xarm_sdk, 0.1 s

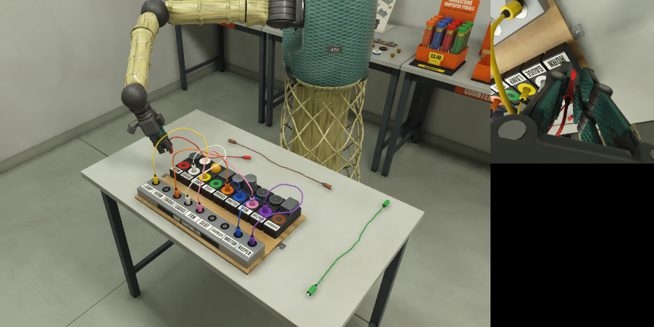R 592 -667 146, -10 31 -95, -98 -18 4, 14. Base. Camera 1853 -251 1034, -80 -7 -60, -8 100 -1
arm.set_servo_cartesian([591.8, -666.9, 146.0, 177.3, 18.8, -80.3])
arm.set_gripper_position(107)
base.move(0.0, 0.0, 0.0)

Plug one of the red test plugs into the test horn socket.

arm.set_servo_cartesian([589.3, -644.3, 110.0, 178.1, 18.5, -81.1])
arm.set_gripper_position(0)
